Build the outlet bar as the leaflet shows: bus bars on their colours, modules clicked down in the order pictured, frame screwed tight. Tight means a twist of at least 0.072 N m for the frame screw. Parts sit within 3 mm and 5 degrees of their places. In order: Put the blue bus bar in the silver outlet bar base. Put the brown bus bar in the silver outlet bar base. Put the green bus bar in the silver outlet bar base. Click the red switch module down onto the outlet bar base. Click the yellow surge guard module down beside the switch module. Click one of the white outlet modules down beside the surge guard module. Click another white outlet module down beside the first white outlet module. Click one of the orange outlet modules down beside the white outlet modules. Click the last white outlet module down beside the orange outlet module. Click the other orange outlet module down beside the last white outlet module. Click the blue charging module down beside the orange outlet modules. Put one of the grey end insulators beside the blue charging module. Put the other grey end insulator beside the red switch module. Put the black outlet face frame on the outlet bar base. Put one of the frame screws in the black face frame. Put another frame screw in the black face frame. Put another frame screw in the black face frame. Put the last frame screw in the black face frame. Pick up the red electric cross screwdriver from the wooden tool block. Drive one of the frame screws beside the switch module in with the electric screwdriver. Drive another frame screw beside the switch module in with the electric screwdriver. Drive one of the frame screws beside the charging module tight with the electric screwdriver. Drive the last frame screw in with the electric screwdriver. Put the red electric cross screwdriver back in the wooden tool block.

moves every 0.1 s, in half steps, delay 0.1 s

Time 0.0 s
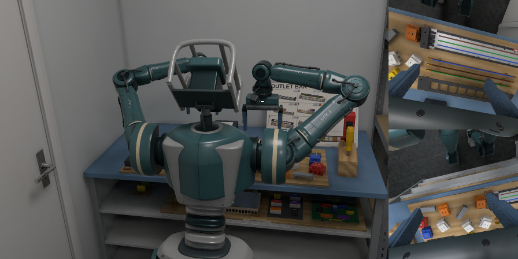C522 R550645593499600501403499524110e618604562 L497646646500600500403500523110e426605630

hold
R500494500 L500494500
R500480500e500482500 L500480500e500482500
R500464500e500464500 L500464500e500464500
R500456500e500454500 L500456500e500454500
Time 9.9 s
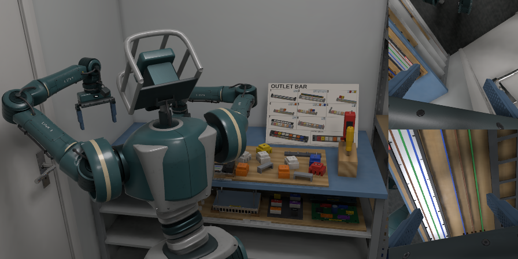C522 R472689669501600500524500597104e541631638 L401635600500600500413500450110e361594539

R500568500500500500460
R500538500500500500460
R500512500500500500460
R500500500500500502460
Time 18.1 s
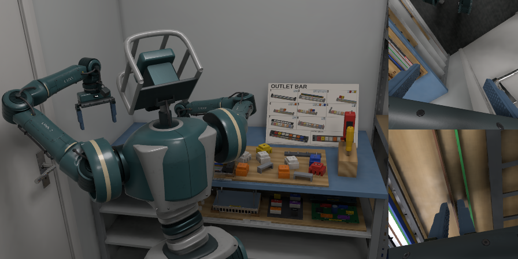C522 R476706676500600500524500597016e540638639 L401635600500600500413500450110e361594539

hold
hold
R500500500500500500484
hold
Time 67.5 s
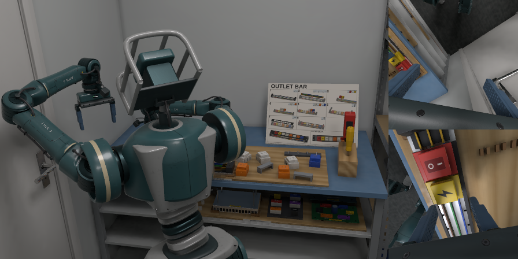C522 R453694657508600498529499596056e526641642 L401636600500600500413500450110e361594539

R630500506501522502500
R633500505501524504500
R633500505501524504500
R632500507501524502500
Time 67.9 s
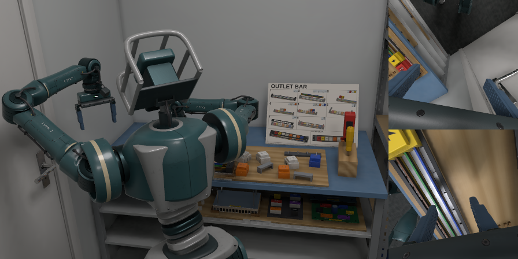C522 R481694658505600498545499589056e553641633 L401636600500600500413500450110e361594539

R630500506500522502500
R630500506500522502500
R630498508501524502500
R628500508501524502500
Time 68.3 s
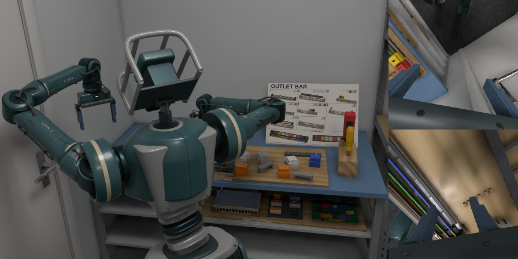C522 R509693660502600499559500581056e574639618 L401636600500600500413500450110e361594539

R616502507501520502500
R602508505502516500500
R583514505500510500500
R567518505500504500500
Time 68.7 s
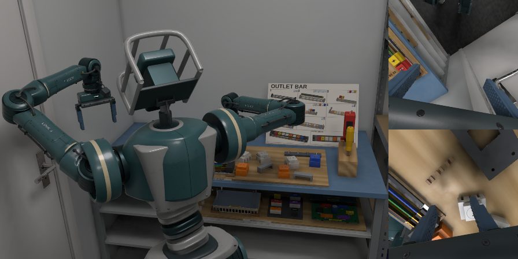C522 R532695661501600500570500572056e584636605 L401636600500600500413500450110e361594539

R539514502
R515506500
hold
hold
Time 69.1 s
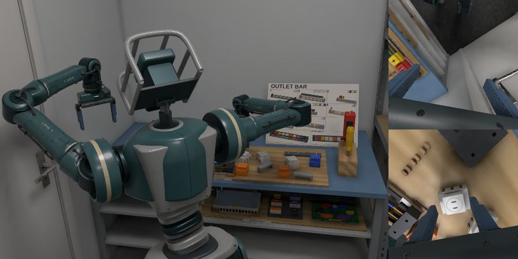C522 R539697661500600500570500571056e586635602 L401636600500600500413500450110e361594539

hold
R504510499
R509518498500502500500
R509524498
R504524499500502500460
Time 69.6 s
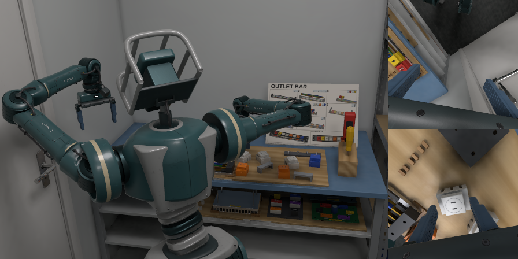C522 R540699661500600499571500570056e586635602 L401636600500600500413500450110e361594539

R500516500500500500460
R500506500500500500460
R500500500500500500460
R500500500500500500490
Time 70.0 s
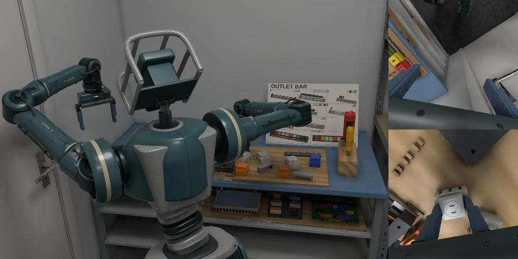C522 R541702661500600499571500570038e586635602 L401636600500600500413500450110e361594539

R500500500500500500490
R500492500500500500490
R500456500
R492420500500498500500
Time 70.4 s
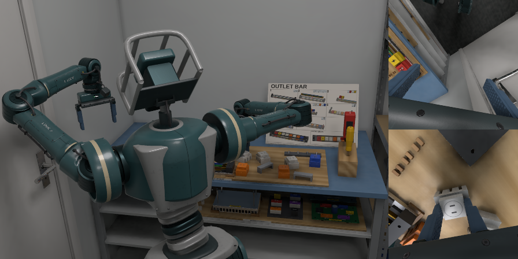C522 R541699661500600499571500570037e586635601 L401636600500600500413500450110e361594539

R453424496500492500500
R411452492500486500500
R385480489500480498500
R379492488500478500500
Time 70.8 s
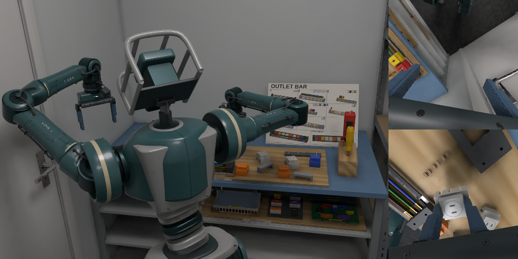C522 R525687660501600500564499576037e581637609 L401636600500600500413500450110e361594539

R379498488500476500500e441506572 Le500500500
R379500488500476502500
R377500487500476502500
R380502486500476500500
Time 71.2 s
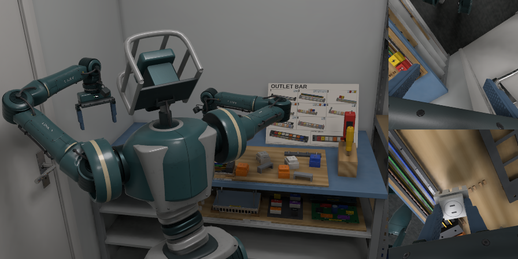C522 R499687657501600500550500586037e567638625 L401636600500600500413500450110e361594539

R379502488500476500500
R379502488500478502500
R381502488500478502500e401498547
R388502488502478500500
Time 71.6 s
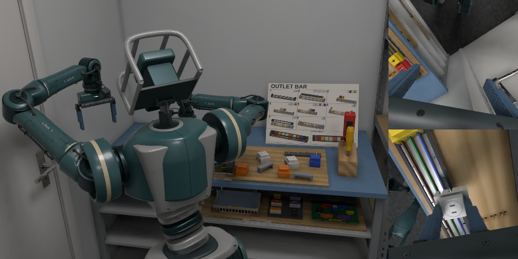C522 R474687655501600499535500594037e547640637 L401636600500600500413500450110e361595539

R399506491502480500500
R413516494500486502500
R434528500500492502500
R454534503
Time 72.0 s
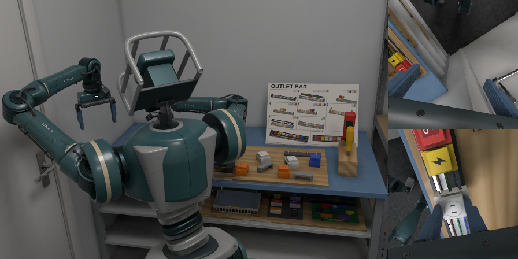C522 R455690653501600500525500597037e530641641 L401636600500600500413500450110e361595539

R477524502
hold
R500500500
hold
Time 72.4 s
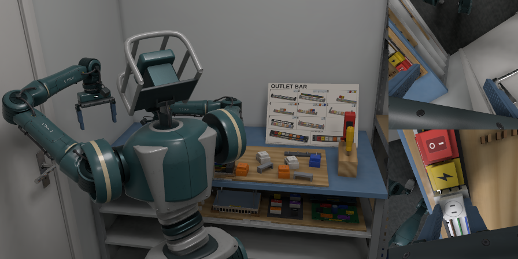C522 R452693654500600500524500597037e527642642 L401636600500600500413500450110e361595539

hold
R498502500
R496504499500498500500
R497508497
R498510500
R500510500
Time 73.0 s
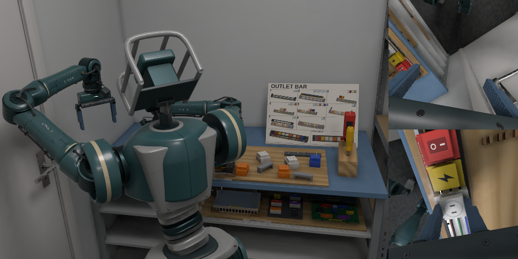C522 R452695653500600500523500597037e526643642 L401636600500600500413500450110e361595539

R500510500
R500512500
R500512500
R500512500
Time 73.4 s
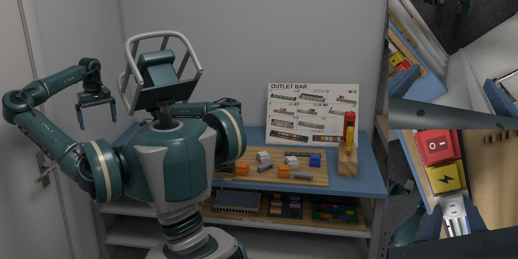C522 R452697653500600500523500597037e526644641 L401636600500600500413500450110e361595539

R500512500
R500514500
R502518500
R502524500
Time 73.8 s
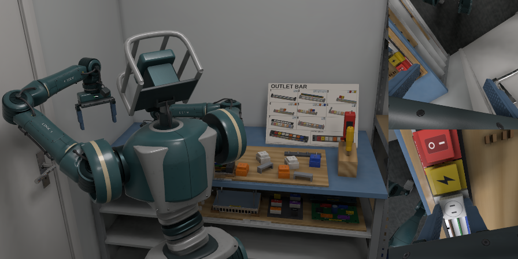C522 R452698653500600501524499597037e526644641 L401635600500600500413500450110e361595539

R502528500
R500526502
R500530500
R500532500
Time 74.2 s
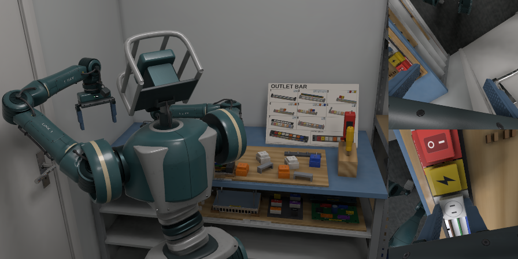C522 R452699653500600500524500597037e526645641 L401635600500600500413500450110e361595539

R500502502
hold
hold
hold
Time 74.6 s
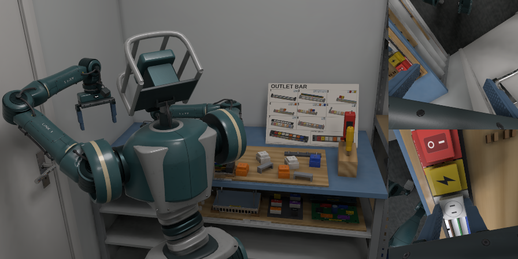C522 R452699653500600500524500597037e526645641 L401636600500600500413500450110e361595539

hold
hold
R500500500
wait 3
R500500502500500500513
hold
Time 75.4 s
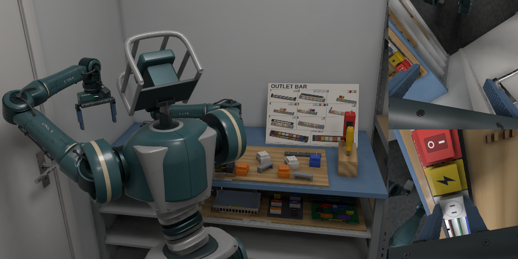C522 R452699653500600500524500597037e526645641 L401636600500600500413500450110e361595539

hold
hold
R500496498
R500482500
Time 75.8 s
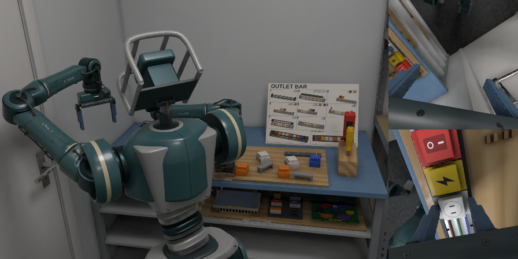C522 R452699653500600500524500597050e526645641 L401636600500600500413500450110e361595539

R516470502500498500506
R561474503500492500500
R604486504500488500500
R625496503500484500500
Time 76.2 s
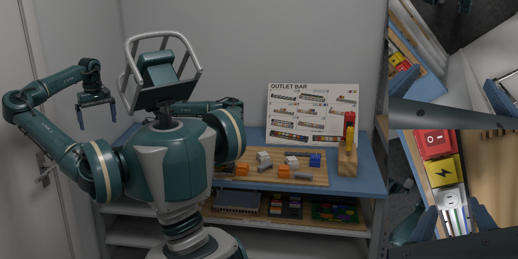C522 R460694654500600501520499598056e538642640 L401636600500600500413500450110e361595539

R628500501498482500500
R627500503498482500500
R629500504498482500500
R629500504500482500500
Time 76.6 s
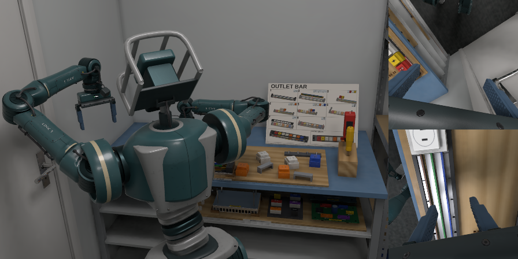C522 R487694655500600500508500600056e562641629 L401636600500600500413500450110e361595539

R629500504500482498500
R627500503500482498500
R627500505498482500500
R627500505498482500500
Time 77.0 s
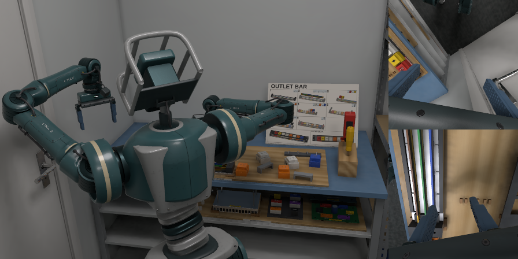C522 R514694655500600501494499600056e579638612 L401636600500600500413500450110e361595539

R627500505500484500500
R625500505500484500500
R621502504500484498500e536492433
R608506505500484498500
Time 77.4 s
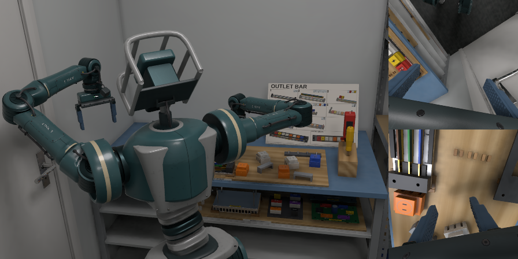C522 R541694656500600500482500598056e589635596 L401636600500600500413500450110e361595539

R594510505500488500500
R576516503
R555518502
R529512501
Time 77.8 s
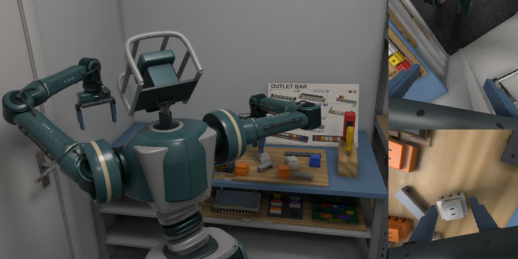C522 R559696657500600500476500597056e592634588 L401636600500600500413500450110e361595539

hold
R500500500
hold
R500506500
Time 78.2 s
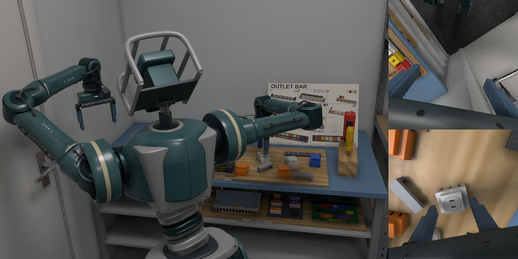C522 R561697657500600500476500597056e592633588 L401636600500600500413500450110e361595539

R500522500
R498530500500498500460
R498522500500500500460
R500508500500500500460
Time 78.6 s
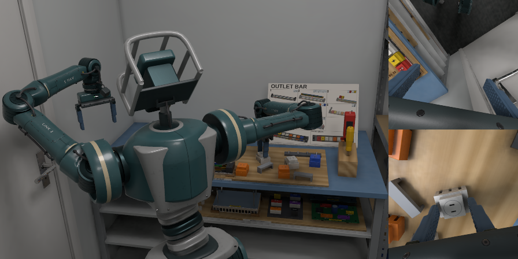C522 R561702657500600500475500597041e592633589 L401636600500600500413500450110e361595539

R500500500500500500460
hold
hold
R500486500
R500446502
